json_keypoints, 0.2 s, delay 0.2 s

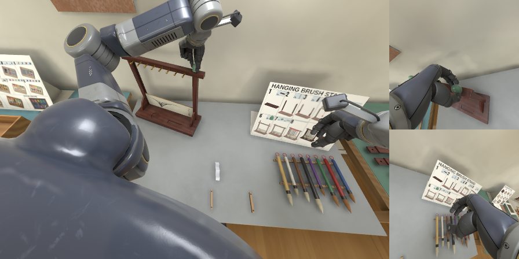R 444 -160 340, -1 0 -100, 100 0 -1, 28, tips 15 25 125, 24 68 126, 6 68 126, -10 40 66, -22 39 60. L 507 308 372, 1 0 -100, -63 -78 0, 22, tips 15 -28 125, 24 -65 126, 7 -65 125, -10 -40 66, -21 -39 59. Base. Head 34 57. Camera 93 38 675, 45 30 -84, 55 -83 0
{"right": {"points": [444.6, -160.4, 459.8, 419.7, -160.0, 340.0, 467.5, -159.9, 339.6], "thumb": [15.1, 25.4, 124.7], "index": [23.6, 68.3, 125.6], "middle": [5.9, 68.1, 125.6], "ring": [-10.1, 40.4, 65.7], "little": [-21.6, 38.7, 59.7]}, "left": {"points": [506.3, 307.6, 492.3, 494.1, 291.4, 372.2, 520.4, 323.7, 372.4], "thumb": [14.7, -28.2, 124.6], "index": [23.7, -64.6, 125.7], "middle": [6.5, -65.1, 125.4], "ring": [-9.7, -39.9, 65.7], "little": [-20.9, -38.7, 59.3]}, "base": [0.0, 0.0, 0.000], "head": [0.585, 1.001]}

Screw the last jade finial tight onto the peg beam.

{"right": {"points": [443.1, -159.5, 460.5, 418.3, -159.1, 340.7, 466.0, -159.1, 340.4], "thumb": [15.2, 25.3, 124.7], "index": [23.6, 68.0, 125.8], "middle": [5.9, 68.2, 125.6], "ring": [-10.2, 40.4, 65.6], "little": [-21.3, 38.8, 59.8]}, "left": {"points": [505.4, 308.2, 492.3, 497.9, 298.6, 372.3, 513.4, 317.5, 372.3], "thumb": [15.7, -41.7, 120.7], "index": [22.9, -58.0, 123.8], "middle": [6.0, -59.4, 123.4], "ring": [-9.7, -39.9, 62.7], "little": [-20.9, -38.7, 57.3]}}
